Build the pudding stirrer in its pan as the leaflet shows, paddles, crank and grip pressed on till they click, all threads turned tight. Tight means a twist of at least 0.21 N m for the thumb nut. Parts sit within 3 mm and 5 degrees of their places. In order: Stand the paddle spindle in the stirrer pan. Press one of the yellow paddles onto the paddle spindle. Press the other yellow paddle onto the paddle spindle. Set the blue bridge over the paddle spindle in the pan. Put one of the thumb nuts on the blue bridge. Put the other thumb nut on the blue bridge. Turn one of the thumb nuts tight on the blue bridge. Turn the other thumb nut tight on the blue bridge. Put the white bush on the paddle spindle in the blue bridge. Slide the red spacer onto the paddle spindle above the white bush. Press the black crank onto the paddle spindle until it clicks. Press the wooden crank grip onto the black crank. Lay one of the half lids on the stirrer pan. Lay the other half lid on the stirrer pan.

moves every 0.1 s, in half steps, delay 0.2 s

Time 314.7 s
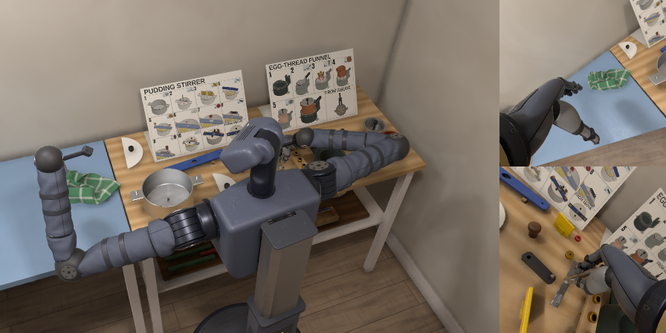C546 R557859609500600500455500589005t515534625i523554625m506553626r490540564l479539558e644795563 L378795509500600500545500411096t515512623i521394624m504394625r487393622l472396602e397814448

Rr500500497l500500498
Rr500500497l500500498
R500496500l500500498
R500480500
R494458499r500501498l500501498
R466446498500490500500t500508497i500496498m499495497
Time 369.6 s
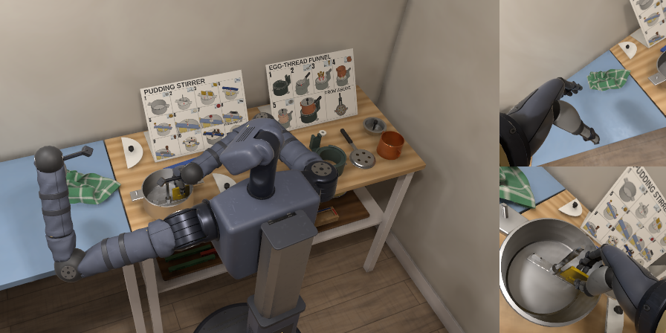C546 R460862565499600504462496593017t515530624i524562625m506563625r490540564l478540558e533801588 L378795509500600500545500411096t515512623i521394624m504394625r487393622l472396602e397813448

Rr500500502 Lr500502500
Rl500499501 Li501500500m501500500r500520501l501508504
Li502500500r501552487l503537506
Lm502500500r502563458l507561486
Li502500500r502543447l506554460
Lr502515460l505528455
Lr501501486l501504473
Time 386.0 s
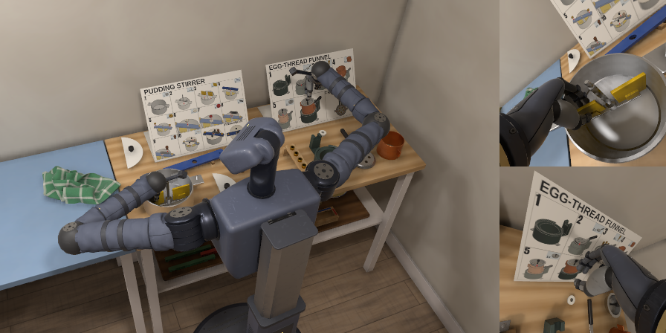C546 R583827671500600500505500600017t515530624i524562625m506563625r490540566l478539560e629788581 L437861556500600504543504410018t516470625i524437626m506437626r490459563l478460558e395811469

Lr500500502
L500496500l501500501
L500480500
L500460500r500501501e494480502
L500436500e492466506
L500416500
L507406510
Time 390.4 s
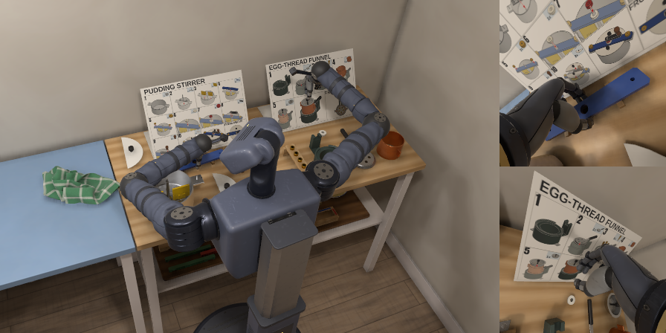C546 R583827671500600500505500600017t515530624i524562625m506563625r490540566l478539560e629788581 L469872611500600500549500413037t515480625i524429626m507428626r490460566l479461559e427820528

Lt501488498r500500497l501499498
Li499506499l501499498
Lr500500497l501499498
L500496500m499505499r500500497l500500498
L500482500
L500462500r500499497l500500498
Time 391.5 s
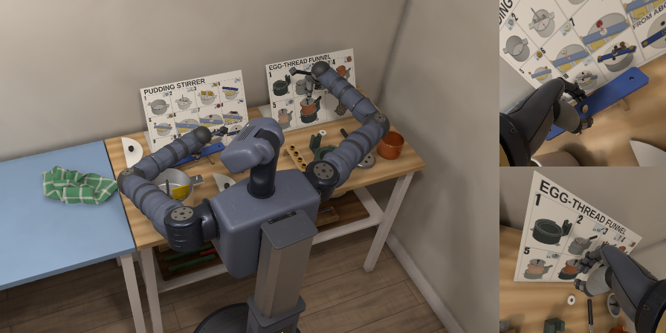C546 R583827671500600500505500600017t515530624i524562625m506563625r490540566l478539560e629788581 L468857609500600500549500413036t515479625i524428626m506428626r490459557l479459552e423811528

L470446425500504500500r500498499
L464462415497506500500
L463474410497506500500
L463480410499506498500
L463480410498506501500
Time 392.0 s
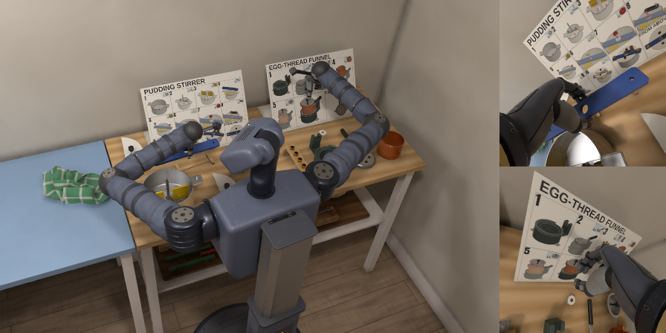C546 R583827671500600500505500600017t515530624i524562625m506563625r490540566l478539560e629788581 L461841591500600500545500411036t515479625i524428626m506428626r490457556l478458551e409806514

L464482407498506501500e454484417
L466488411497506500500
L471510427
L477534445499504498500
L487542470
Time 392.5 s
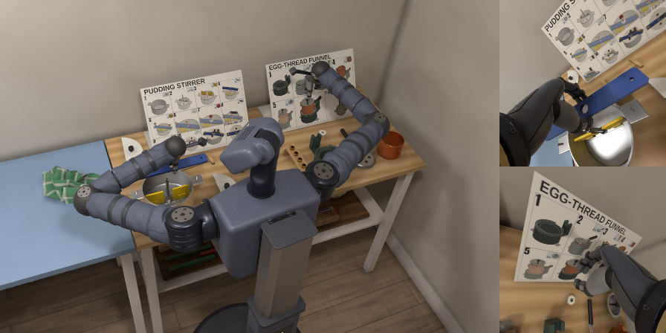C546 R583827671500600500505500600017t515530624i524562625m506563625r490540566l478539560e629788581 L451838566499600500540500408036t515479625i524428626m506428626r490457556l478458551e397804492

L496538488
L500520497
L500504500498500501500
hold
hold
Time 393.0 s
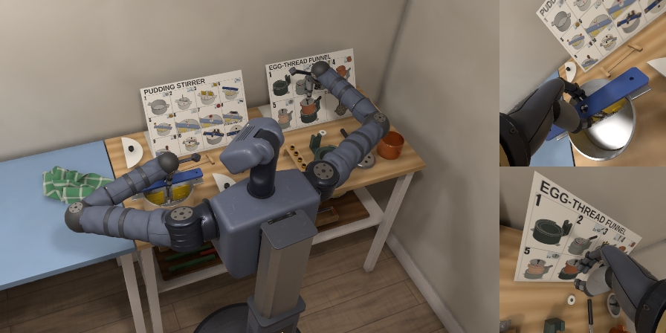C546 R583827671500600500505500600017t515530624i524562625m506563625r490540566l478539560e629788581 L448846561500600500539500408036t515479625i524428626m506428626r490457556l478458551e396808486

L499502498
L502508499502502499500
L502510499
L500506500
L499502498
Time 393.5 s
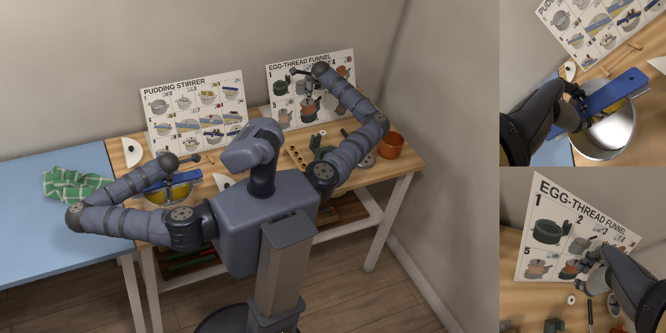C546 R583827671500600500505500600017t515530624i524562625m506563625r490540566l478539560e629788581 L448848560500600500538500407036t515479625i524428626m506428626r490457556l478458551e396808485

hold
hold
hold
L502508499
L502516499
L500518500
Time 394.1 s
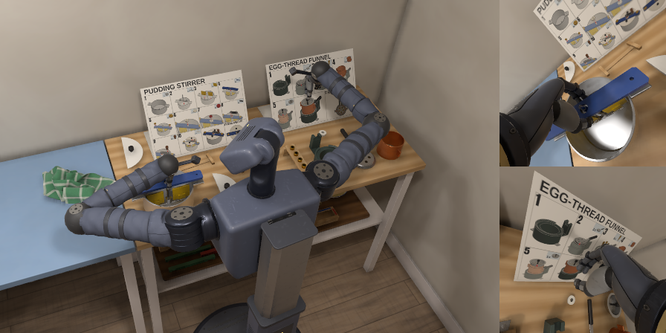C546 R583827671500600500505500600017t515530624i524562625m506563625r490540566l478539560e629788581 L448849560500600500538500407036t515479625i524428626m506428626r490457556l478458551e396809484

L500518500t500491498i500504499m500504498
L500510500t500497500i500501500m500501500
Lt500501500i500499500m500499500
Lt500502500i500498500m500498500
Lt500503500i500497500m500497500
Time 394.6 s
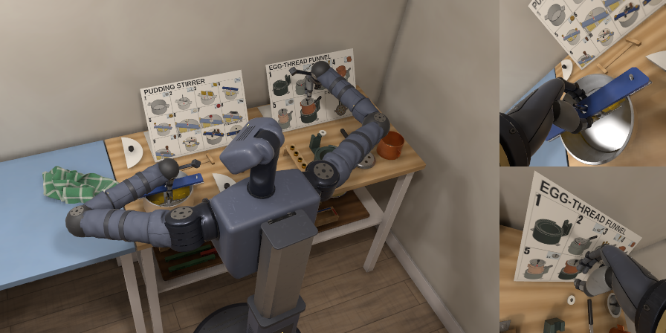C546 R583827671500600500505500600017t515530624i524562625m506563625r490540566l478539560e629788581 L448853560500600500538500407037t515480625i524428626m506428626r490457556l478458551e396811484

Lt500504500i500496500m500495500
Li500496500m500496500r500502504l500501502
Lt500502500m500498500l501502506
Li500499500r500502507
Lt500499500r500500504l500501502
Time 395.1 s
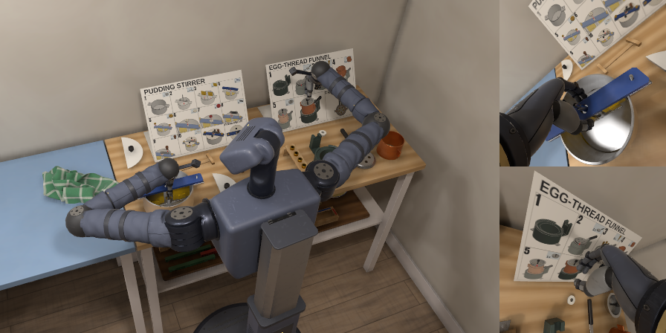C546 R583827671500600500505500600017t515530624i524562625m506563625r490540566l478539560e629788581 L448853560500600500538500407047t515484625i524423626m506422626r490459559l478460554e396811484

Lr500500502l500500502
Lr500500502l500500502
Lr500500502l501501502
Lr500500502l500500502
Lr500500502
L500496500l500500501
L503480500r500501501
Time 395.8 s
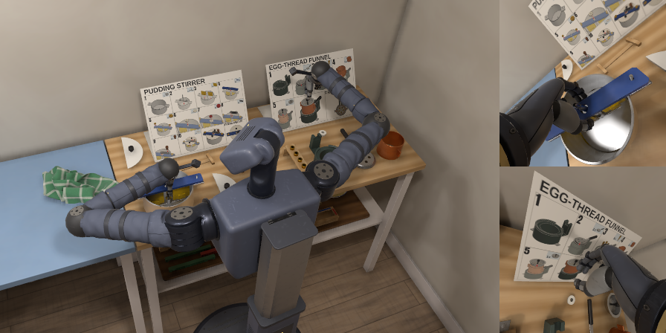C546 R583827671500600500505500600017t515530624i524562625m506563625r490540566l478539560e629788581 L448853560500600500538500407046t515483625i524422626m506422626r490459565l478461559e396811484

L508462504500502500500t500495500i500505500m500505500
L527446513500510500500t500495499i500502499m500502499e502472533
L548440521500518500500t500491498i500505499m500504499r500500498l501499498
L571464532500526500500t500498500i500502500m500501500r500499500l501500500
L587494537500530500500t500496500i500503500m500503500r500500499l500500499
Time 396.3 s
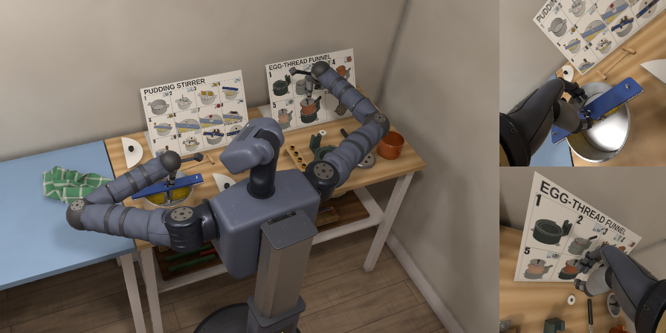C546 R583827671500600500505500600017t515530624i524562625m506563625r490540566l478539560e629788581 L454842563500600500531500405037t515478624i524426625m506426625r490460566l479461559e397806491

L593514538500534500500t500502500i500499500m500500501r500500501l500500501
L595522534500536500500t500502500i500500501m500501500e541512572
L597526527500536500500i500500501
L598526524502536499500i500501500
L600526518502536499500
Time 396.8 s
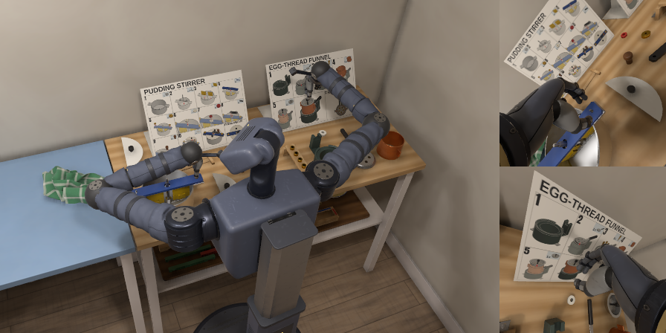C546 R583827671500600500505500600017t515530624i524562625m506563625r490540566l478539560e629788581 L480845573499600499499499400036t515478624i524427626m506427625r490460566l479461560e408809512

L601526512502536499500
L599526506502536499500e551514549
L598528502499538498500e553512545
L599528499499538498500e557514543
L598528494502536499500
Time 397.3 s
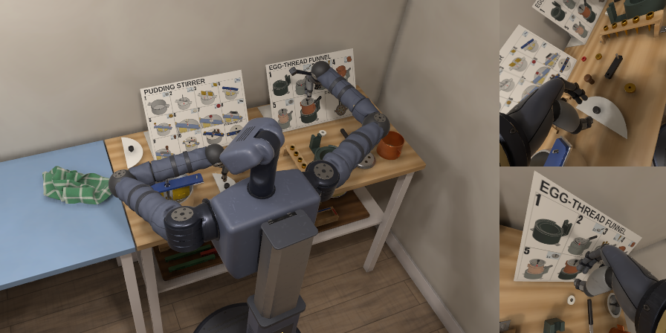C546 R583827671500600500505500600017t515530624i524562625m506563625r490540566l478539560e629788581 L508852576499600500464499407036t515478624i524428625m506428625r490460566l479461560e423814527

L590534490502534499500
L577540490502530499500
L547542493502518499500
L519538496500508500500
L503522498
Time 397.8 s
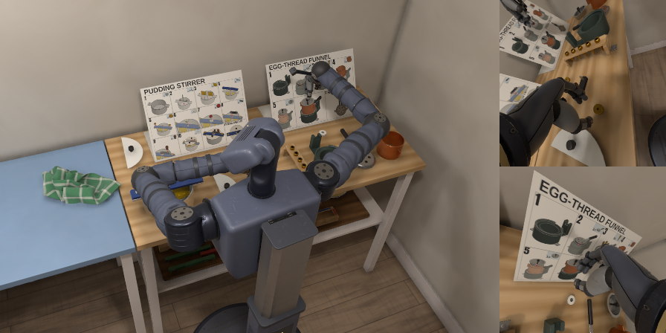C546 R583827671500600500505500600017t515530624i524562625m506563625r490540566l478539560e629788581 L530862574499600500439500421036t515478624i524428625m506428625r490460566l479461560e437820534

hold
L499500498
hold
L500502500
L500518500
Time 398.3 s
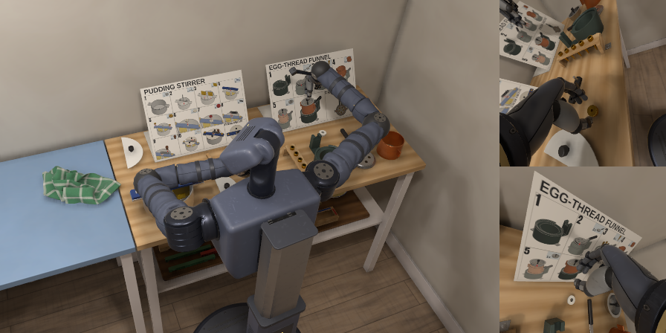C546 R583827671500600500505500600017t515530624i524562625m506563625r490540566l478539560e629788581 L531865573499600500438500422036t515478624i524428625m506428625r490460566l479461560e437821534

L503532500499500498500
L503536500
L500534500
L499522498
hold
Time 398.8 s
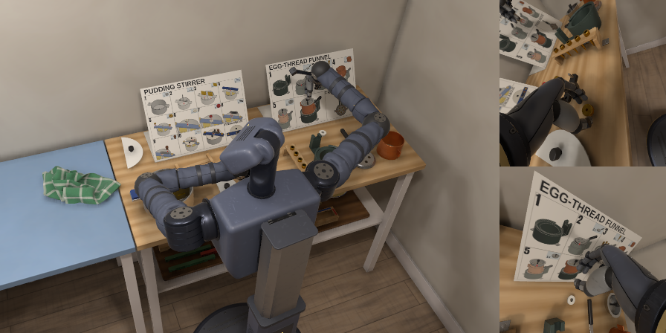C546 R583827671500600500505500600017t515530624i524562625m506563625r490540566l478539560e629788581 L531873574500600499438499422036t515478624i524428625m506428625r490460566l479461560e438826532

hold
Lt500496500i500504500m500504500
Li500505500m500505500
Lt500496500i500505500m500505500
Lt500496500i500505500m500505500
Li500505500m500505500
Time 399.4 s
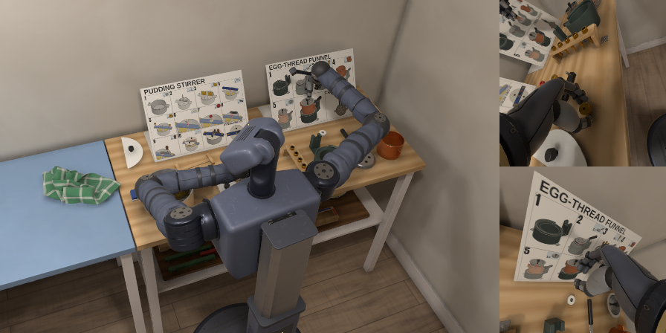C546 R583827671500600500505500600017t515530624i524562625m506563625r490540566l478539560e629788581 L531874573500600500438500422029t515475624i524432625m506432625r490460566l479461560e438826532

Lt500496500i500505500m500505500
Lt500499500i500501500m500501500
Lt500495499i499502499m500501499r500500499l500500499
L500500500t501490497i499503498m500503498r500500497l500500497
Lm500504498l501500497e500494503
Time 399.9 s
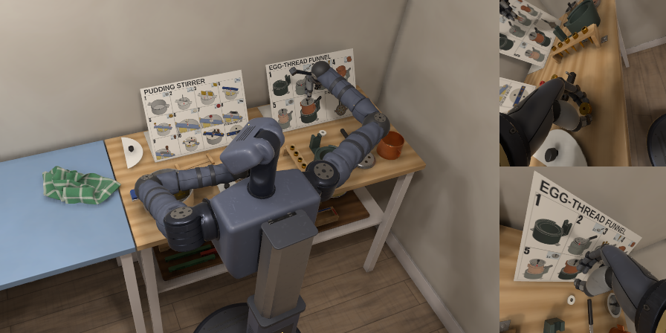C546 R583827671500600500505500600017t515530624i524562625m506563625r490540566l478539560e629788581 L531874573500600500438500422023t515474625i524436626m506436626r490460566l479461560e438826532

Lt501490498i499505499m500505499r500500497
Li499506499m500505498r500500497l501499498
Ll501500498
Lr500500497l500500498
Lr500500497l500500498
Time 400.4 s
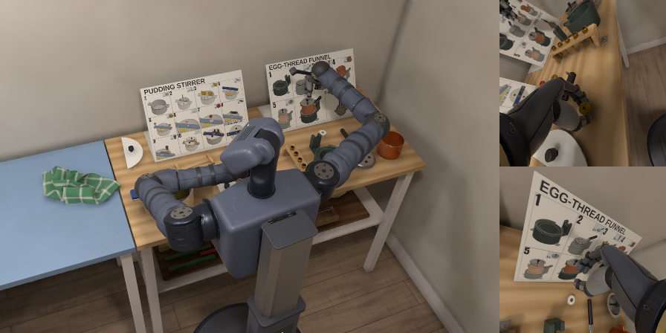C546 R583827671500600500505500600017t515530624i524562625m506563625r490540566l478539560e629788581 L531874574500600499438500422021t515472624i524436625m506436625r490460561l479460556e438826532

L500496500
L497480500502498499500m500504499r500499498l500499498
L494460502502496499500
L479440505500488500500
L463426510498478501500r499499498l500499499
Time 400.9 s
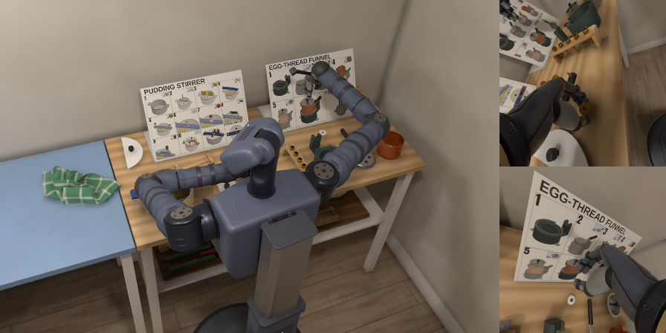C546 R583827671500600500505500600017t515530624i524562625m506563625r490540566l478539560e629788581 L531871574501600500439500421021t515472624i524436625m506436625r490459558l479460553e437824533

L440432517500466500500e468462497
L422448523500456500500
L409460522500448500500r500498499l500499499
L405468520498446501500
L404472514498444501500
